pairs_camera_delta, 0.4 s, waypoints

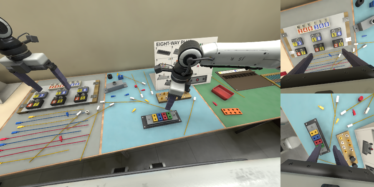R 146 49 477, 0 65 76, 35 -72 61, 50. L -432 -28 466, 0 65 76, 100 -8 6, 128. Base. Head -6 50. Camera 485, 0 -65 -76

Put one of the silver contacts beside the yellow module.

R: position x=-11 y=-50 z=+38 rotation rx=+0.1 ry=+16.7 rz=+19.7 | L: position x=+0 y=+0 z=+0 | head pan=+0.1 tilt=+0.0
